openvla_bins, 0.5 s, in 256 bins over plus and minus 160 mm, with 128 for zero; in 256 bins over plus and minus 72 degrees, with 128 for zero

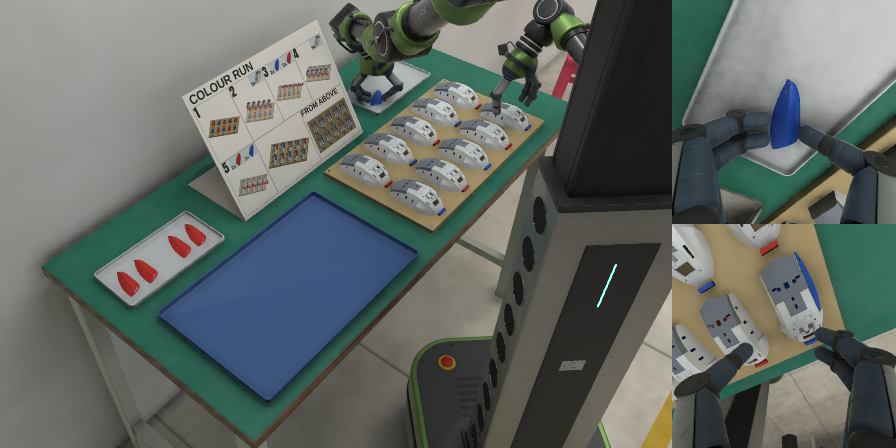R 435 -297 1676, 1 69 73, 87 -36 33, 68, tips 0 -43 146, 12 41 146, -12 41 146. L 108 -334 1829, 3 71 70, 99 8 -13, 26, tips 0 22 129, 12 -21 130, -12 -21 130. Base. Camera 1050, 0 -71 -70

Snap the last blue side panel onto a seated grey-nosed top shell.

65 183 76 129 128 130 138 128 128 128 128 128 128 128 128 128 129 128 128 128 128 128 56 128 128 128 128 128 128 128 128 128 128 128 128
